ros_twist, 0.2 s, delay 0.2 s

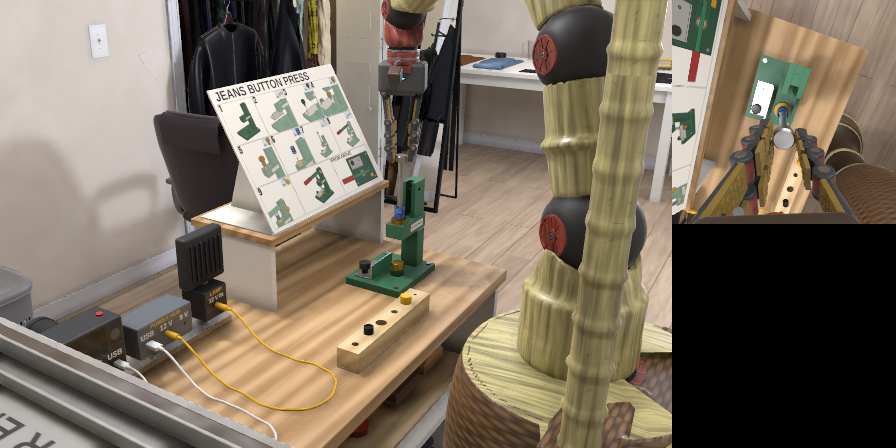R 507 -352 292, -1 0 -100, -94 -35 1, 24. Base. Camera -166 879 668, 52 -77 -36, -83 -56 0

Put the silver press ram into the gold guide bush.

twist: {linear: {x: 0.000, y: 0.002, z: -0.022}, angular: {x: 0.00, y: 0.00, z: 0.00}}
gripper: {position: 0.016}
cmd_vel: {linear: {x: 0.000, y: 0.000}, angular: {z: 0.00}}
